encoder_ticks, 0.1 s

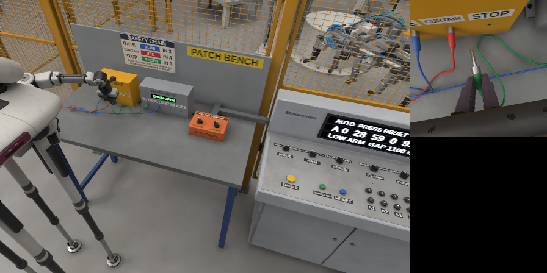R joints -54 103 83 122 -87 -86 -78, 707 -46 1000, 31 6 -95, 16 -99 -1, 13. Torso joints 642. Base. Camera -384 -934 1994, 69 18 -70, 29 -96 4
1434,3219,2989,3433,1064,1069,1159,13,642,0,0,2048

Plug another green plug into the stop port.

1458,3188,3015,3394,1089,1101,1264,0,642,0,0,2048
